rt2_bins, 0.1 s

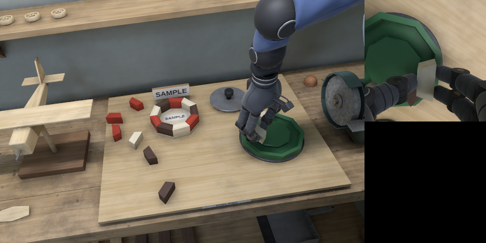R 585 -180 113, 6 -5 -100, -30 95 -7, 19, tips 0 -21 176, 15 21 178, -15 21 178. Base. Camera 60 168 737, 70 -17 -69, -31 -95 -8

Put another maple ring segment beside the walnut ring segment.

0 128 128 125 131 129 128 247 128 128 128 128 128 128 128 128 128 128 128 128
